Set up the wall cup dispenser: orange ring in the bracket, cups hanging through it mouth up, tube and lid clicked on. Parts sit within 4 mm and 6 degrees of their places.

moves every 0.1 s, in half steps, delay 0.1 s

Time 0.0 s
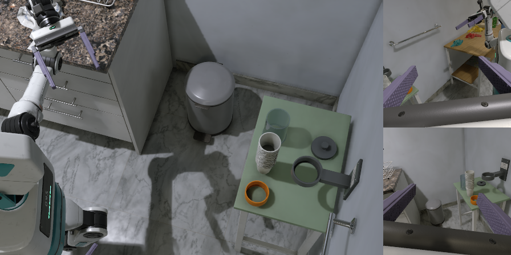C565 R440837318548521585580528448128e397896247 L404819447545525414411499454128e359876500

hold
B503500496
B511500485
B522499469
R504502498 B532499455
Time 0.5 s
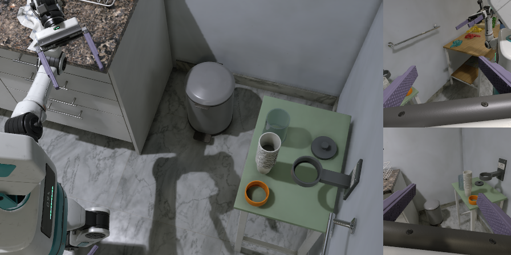C565 R441837316551521584579528445128e397896246 L409819445542525413410500456128e363876499

L506500497 B541498444
B547497436
B550497431
B550497429
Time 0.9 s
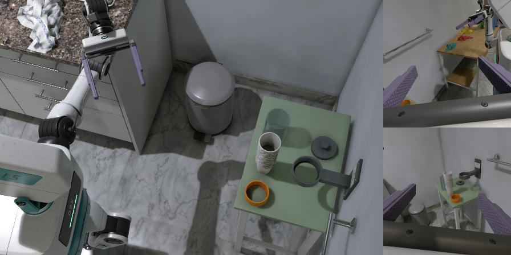C565 R450837299565521573568528432128e394896239 L442819432526525407404499473128e402876495

R498500499 B549497431
B545497437
B539498445
L497500501 B530498457
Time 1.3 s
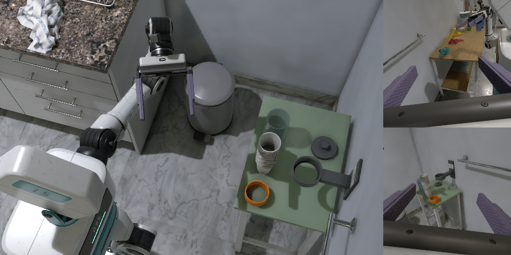C565 R456837278578521559553529420128e389896231 L475819410506525403400499493128e449876479

R499498502 L496500502 B520499471
B510500486
R500498504
L497500505
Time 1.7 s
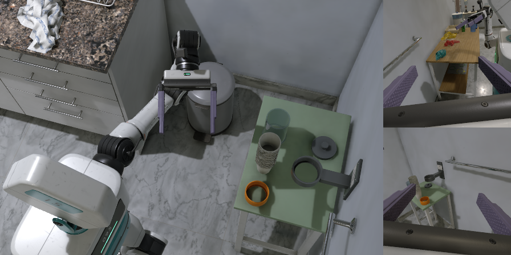C565 R457837270582521553547529416128e386896228 L485819401499525403400499501128e470876469

hold
hold
hold
hold
L517512494502490504500
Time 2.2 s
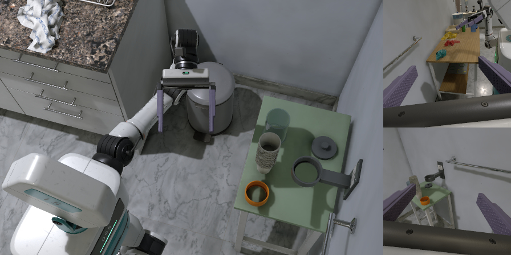C565 R457837271582521553547528416128e386896228 L485819402500525403400499500128e470876469

L535526488505482507500
L549536484507474508500
L558542480507468511500
L559544481507466511500
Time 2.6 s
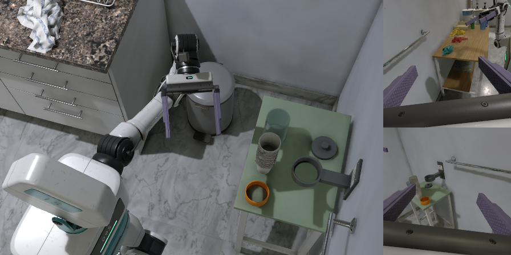C565 R457837271582521553547528416128e386896228 L491824399510528405401495488128e470879468

L560546484507466511500
L559546486509468512500
L557546485509468512500
L555546486507466511500
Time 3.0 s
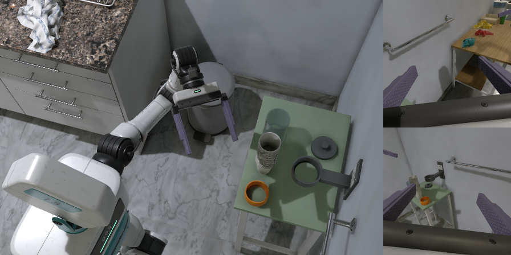C565 R457837271582521553547528416128e386896228 L504834396530535412408488463128e468883468

L553546489507466511500
L551548493507466511500
L551548493507466511497
L548550493508468514500
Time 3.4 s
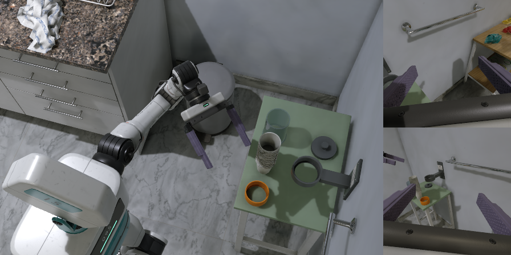C565 R457837271582521553547528416128e386896228 L518846393550545426424482438128e466884469

L545550494509468512495
L541552496507466511500
L540554498507466511500
L538556499507466511500
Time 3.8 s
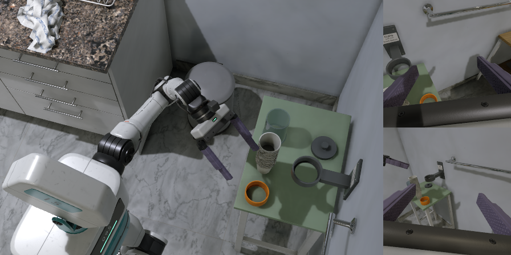C565 R457837271582521553547528416128e386896228 L526856392560553441441480422123e464881471

L535560500507468511496
L531560502507468511500
L529562503507466511500
L525566505507466511500
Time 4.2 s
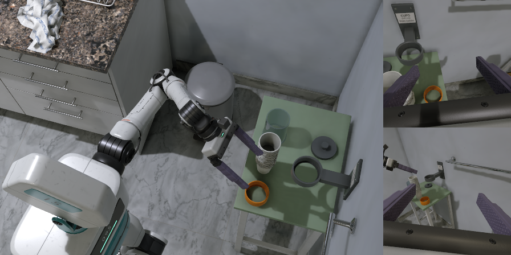C565 R457837271582521553547528416128e386896228 L534869392568562460464481409119e464872473

L522568506506468513496
L519572507506468513500e508372491
L516574509509466512500e520360470
L509578508509466512500e536378449
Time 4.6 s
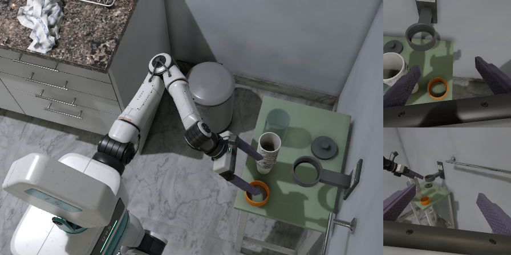C565 R457837271582521553547528416128e386896228 L539884393569570482490484402115e465849474

L508580507506468513497
L504584509505468512500
L498590511507466511500
L495592513507466511500
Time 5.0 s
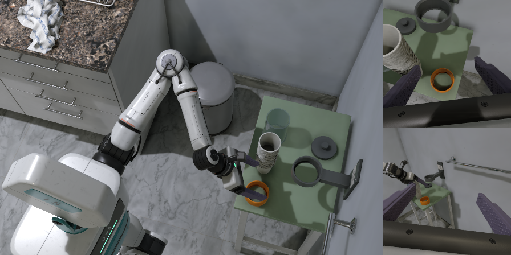C565 R457837271582521553547528416128e386896228 L541904395563577506519491402112e479825456

L492594514506468513500
L491582511506474510500
L490564508505480507500
L494534506501488505500
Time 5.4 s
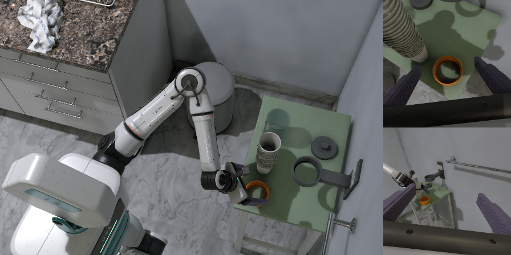C565 R457837271582521553547528416128e386896228 L540923398554581523541499409112e490826441

hold
hold
hold
L510516503
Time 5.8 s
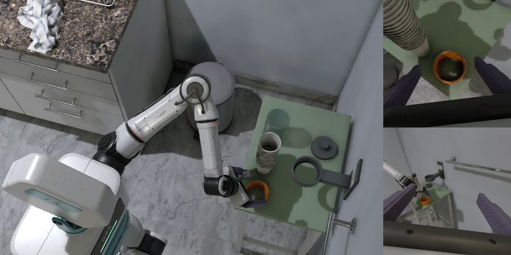C565 R457837271582521553547528416128e386896228 L539926399551582525544500410112e491826441

L521532508
L524540507
L518540506
L510538503
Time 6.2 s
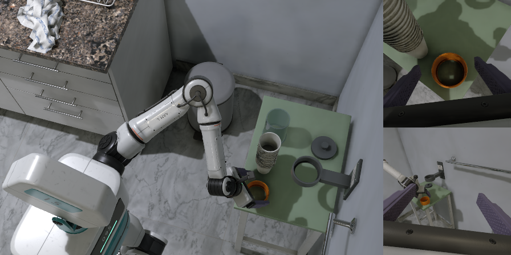C565 R457837271582521553547528416128e386896228 L543932400551582525544500410112e493829439

L504532500
L501518498
hold
L500500500
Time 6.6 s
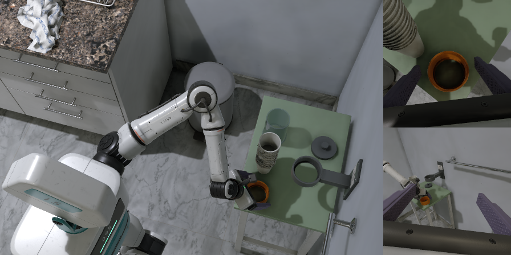C565 R457837271582521553547528416128e386896228 L544938400551582525544500410112e496833437

L500500500500500500469
hold
hold
hold
hold
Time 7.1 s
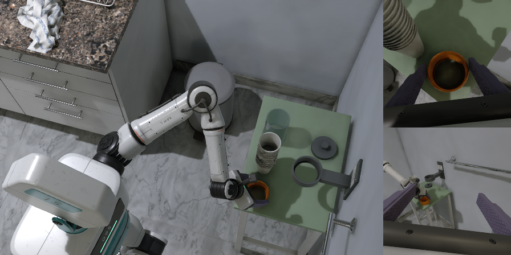C565 R457837271582521553547528416128e386896228 L544938400551582525544500410084e496833437

hold
L500500500500500500496
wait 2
L501470498500502500500
L502436497500504500500
L505412487500510500500
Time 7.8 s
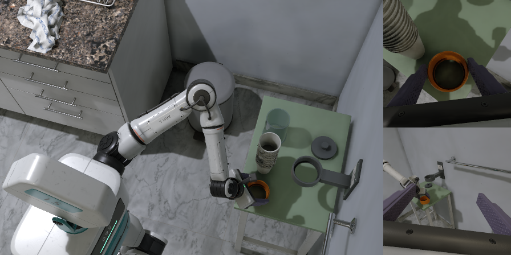C565 R457837271582521553547528416128e386896228 L544932400552582524543500410084e493829440

L509400480500516500500
L516394481500520500500
L519394483500522500500
L527396486501524498500
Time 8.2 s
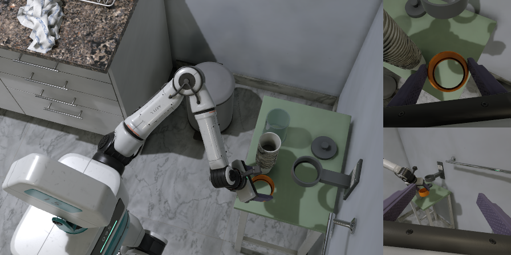C565 R457837271582521553547528416128e386896228 L547909396555582516529500404084e484821447

L534398490501526498500
L546404497500528500500
L558412504500530500500
L574430516501532498500
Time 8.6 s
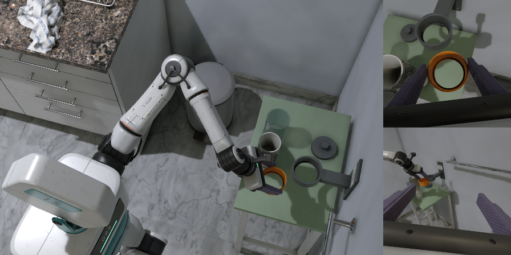C565 R457837271582521553547528416128e386896228 L555890395557582506511499401084e478819452

L585454524501534498500
L591486535501534498500
L591512539501532498500e523538504
L578524536501524498500e524534498
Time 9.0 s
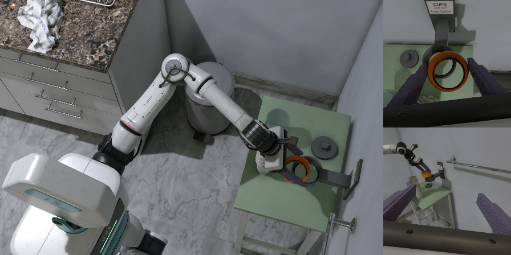C565 R457837271582521553547528416128e386896228 L574883401556582492487500401084e478823455

L557526529501516498500
L531516514501510498500
L510506503
hold
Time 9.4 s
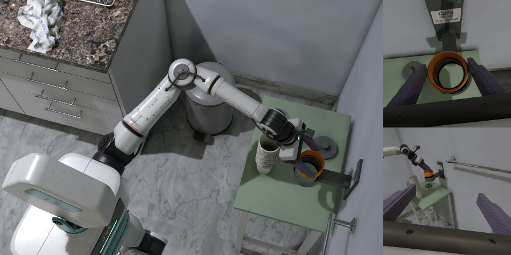C565 R457837271582521553547528416128e386896228 L584887406556582486476500403084e482828454

hold
hold
hold
L497512494
L494524490
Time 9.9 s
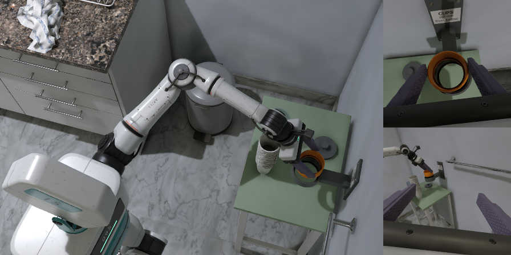C565 R457837271582521553547528416128e386896228 L584887405556582486476500403084e482828454

L495528493
L497530498
L500534500
L503544502500500500528
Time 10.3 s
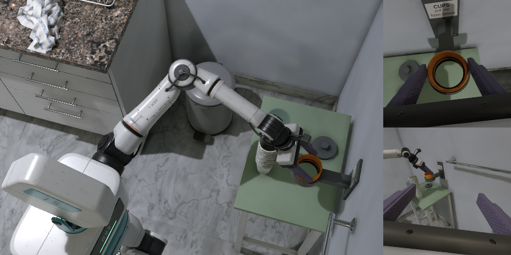C565 R456837271582521553547528416128e386896228 L582893404556582486476500403084e483829454

L508538502
L506530501
hold
hold
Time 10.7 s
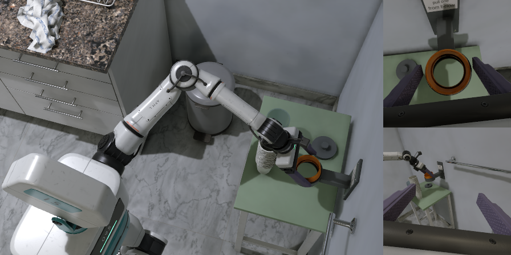C565 R457837271582521553547528416128e386896228 L583898404556582486476500403112e483830454

hold
hold
hold
hold
hold
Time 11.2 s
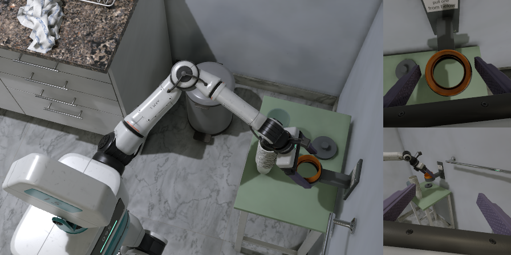C565 R457837271582521553547528416128e386896228 L583898404556582486476500403112e483830454

hold
L499496502500500496497
L496490502498500487494
L495484501498500480500
L493480500497500477491
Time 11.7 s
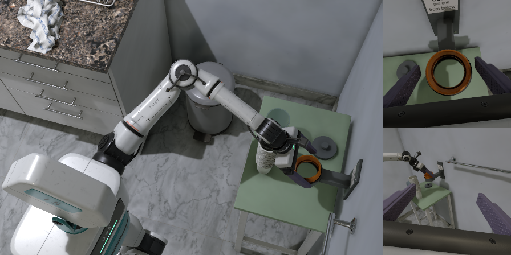C565 R457837271582521553547528416128e386896228 L583897404559579486476501403112e482831456

L496482500498500480500
L496488500499500486500
L498494499500500493500
hold
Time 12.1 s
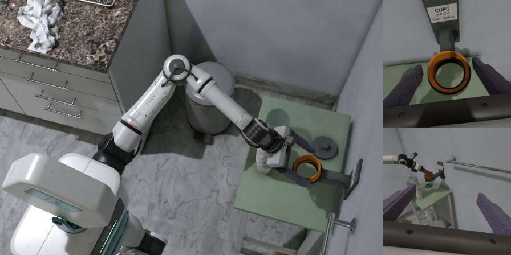C565 R457837271582521553547528416128e386896228 L582893404570569485476503403103e477834462

hold
L499500502500500500477
hold
hold
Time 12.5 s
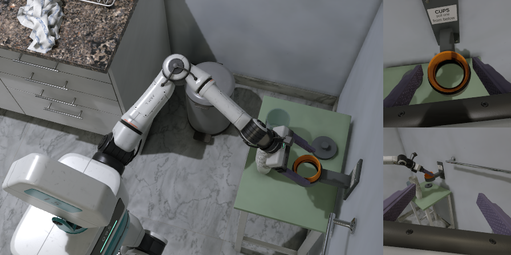C565 R457837271582521553547528416128e386896228 L581893404571569485476503403103e477834462

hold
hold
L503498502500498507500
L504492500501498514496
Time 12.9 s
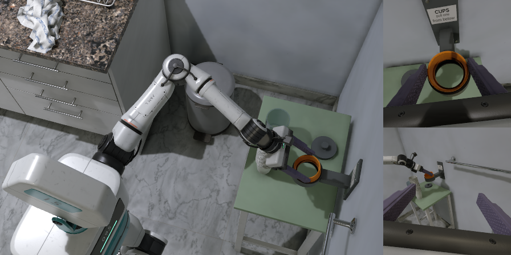C565 R457837271582521553547528416128e386896228 L581893404570570485476502403084e477833462

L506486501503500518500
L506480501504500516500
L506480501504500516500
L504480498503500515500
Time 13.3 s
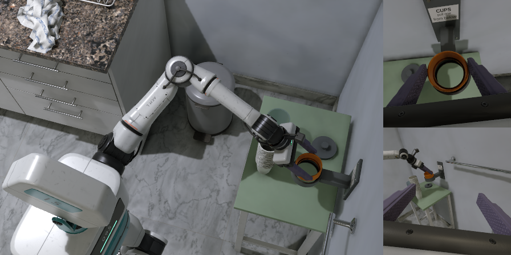C565 R457837271582521553547528416128e386896228 L583890405561578486476501403084e480829457

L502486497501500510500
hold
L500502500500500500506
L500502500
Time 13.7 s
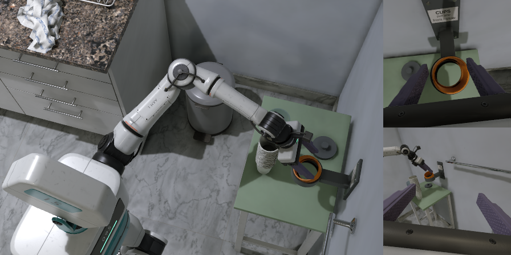C565 R457837271582521553547528416128e386896228 L583887404556582487476500403080e482826453

hold
hold
L500500500500500500525
hold
hold
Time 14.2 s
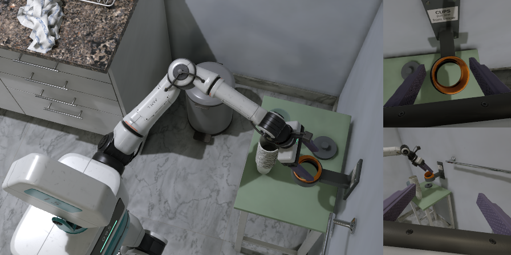C565 R457837271582521553547528416128e386896228 L583887404556582487476500403102e482827453

hold
hold
L500502500500496496500
L497504501503490488500
L496506500504484481500
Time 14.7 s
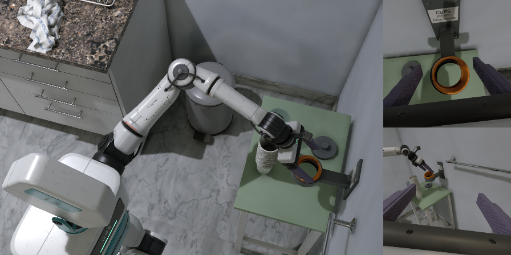C565 R457837271582521553547528416128e386896228 L583888404558581488478502402105e481826454

L496508500506480478500
L494508499506478474500
L494508499504478473500
L493508500503478474500
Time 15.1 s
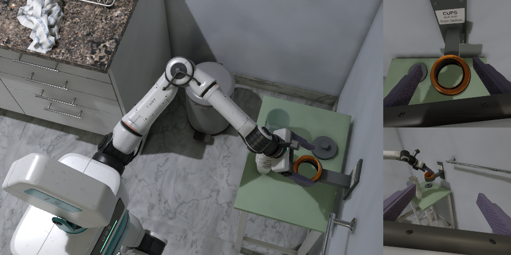C565 R457837271582521553547528416128e386896228 L582889404570571500492508401105e480824454

L495510501505480475500
L500512500504484481500
L504518500502490489500
L503516502500496496500
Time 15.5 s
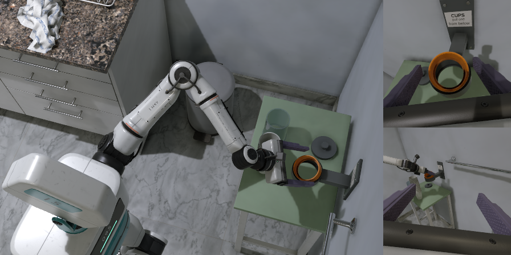C565 R457837271582521553547528416128e386896228 L581892404581558513508511401105e483824450

hold
hold
L500500500500500500472
hold
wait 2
